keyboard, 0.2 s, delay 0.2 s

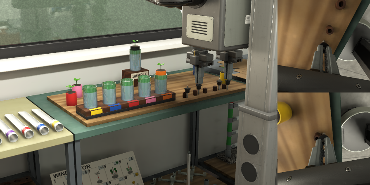R 388 443 1716, 0 100 0, 62 0 -79, 6. L 250 443 1648, 0 100 0, 65 0 -76, 6. Base. Camera 518, 0 29 96, 100 1 0

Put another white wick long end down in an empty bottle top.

R> r4 x3 L> a1 r19 s1
